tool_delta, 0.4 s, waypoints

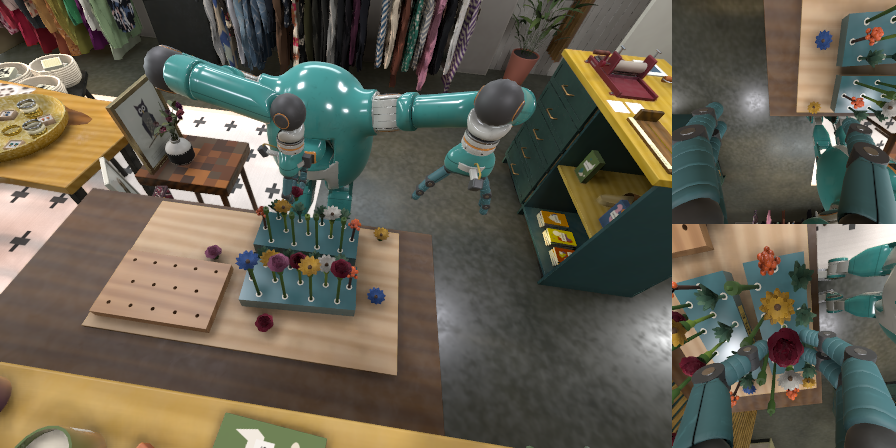R -80 595 562, -1 100 0, 24 0 97, 32, tips 0 -25 145, 12 25 146, -12 24 146. L 279 500 464, 0 100 0, -98 0 19, 126, tips 0 75 145, 12 -74 147, -12 -74 147. Base. Camera 823, 4 79 61, 100 -5 0

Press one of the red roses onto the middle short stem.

R452496521500499500486t500511497i500492498m500491498 L500500500499500500500 B500500500
